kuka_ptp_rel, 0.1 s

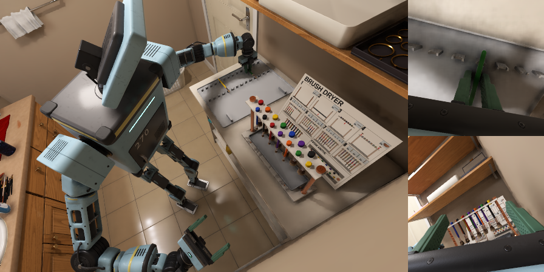R joints 29 50 -28 95 7 46 -111, 506 -249 222, 51 73 45, 86 -41 -31, 99. L joints 9 63 21 63 62 -88 -72, 290 742 20, 1 0 -100, 63 77 0, 18. Torso joints 475. Base. Camera 632 -273 906, -38 42 -82, 89 41 -20

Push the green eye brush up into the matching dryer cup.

L: PTP_REL {A1 0.08, A2 -0.01, A3 -0.08, A4 -0.02, A5 -0.01, A6 0.00, A7 0.01}
L: GRIP(0.0)
